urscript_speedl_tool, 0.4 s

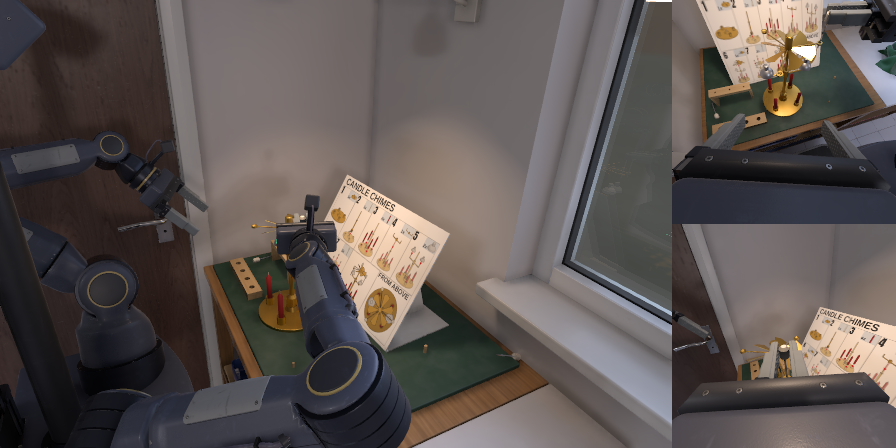R -64 408 848, -14 8 99, 99 0 14, 14. L -303 434 909, 72 70 7, 9 0 -100, 110. Base. Camera 717, 1 44 90, 100 -2 0

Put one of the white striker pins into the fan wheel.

speedl(in_tool([-0.087, 0.000, 0.007, 0.00, 0.00, 0.00]), a=5) # right
rq_move(236) # right
speedl(in_tool([0.000, 0.000, 0.000, 0.00, 0.00, 0.00]), a=5) # left
rq_move(0) # left
set_base([0.000, 0.000, 0.000])
